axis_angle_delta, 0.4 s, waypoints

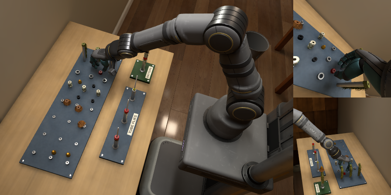R 553 -89 42, -2 -7 -100, 97 -25 0, 20, tips 12 23 105, 20 55 105, 5 56 105. Base. Camera 345 479 802, 0 -55 -84, -95 -25 16

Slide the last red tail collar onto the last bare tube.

position: -0.1 0.0 -2.9; rotation: 0.68 0.10 -0.73 0.7; gripper: 1.9; thumb: 0.0 0.0 0.0; index: 0.0 0.0 0.0
base: 0.0 0.0 0.0
